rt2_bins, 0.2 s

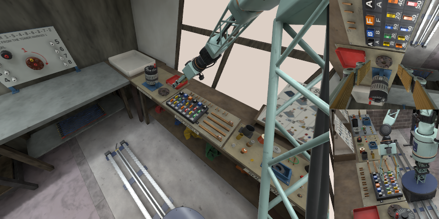R 641 728 181, 1 56 -83, -100 1 -1, 90. Base. Camera 35 266 711, 47 48 -74, 71 -70 0

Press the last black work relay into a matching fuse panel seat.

0 125 128 129 126 127 128 124 128 128 128
